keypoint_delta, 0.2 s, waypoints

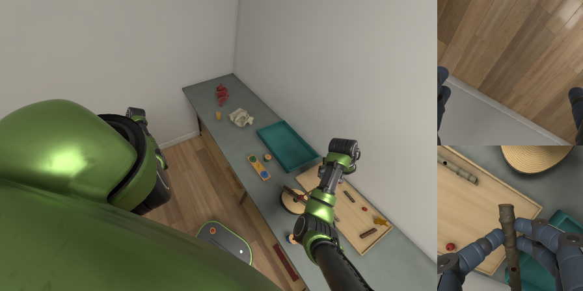R 542 704 290, -4 100 2, -90 -4 42, 9, tips 0 -14 144, 12 12 146, -12 12 146. L -486 783 525, 0 100 0, -53 0 -85, 126, tips 0 75 145, 12 -74 147, -12 -74 147. Base. Camera 876, 0 83 56, 100 0 0

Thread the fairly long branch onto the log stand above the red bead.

R495489491492499504507500494t500513495i500488495m500490495 L500500500 B500500500
